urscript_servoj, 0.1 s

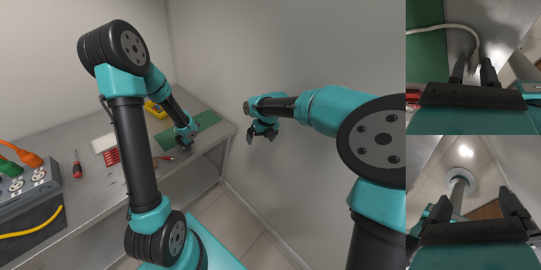R joints -43 48 91 -17 57 5, 551 158 150, 0 0 -100, 77 -64 0, 94. L joints 27 18 139 -53 23 12, 372 472 14, 0 0 -100, -17 -99 0, 32. Camera 31 53 650, 53 46 -72, 65 -76 0
servoj([-0.7563, 0.8376, 1.5832, -0.3035, 0.9878, 0.0848]) # right
rq_move(0) # right
servoj([0.4773, 0.3072, 2.4188, -0.9168, 0.3955, 0.2022]) # left
rq_move(167) # left

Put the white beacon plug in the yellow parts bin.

servoj([0.4795, 0.3086, 2.4209, -0.9261, 0.3914, 0.2091]) # left
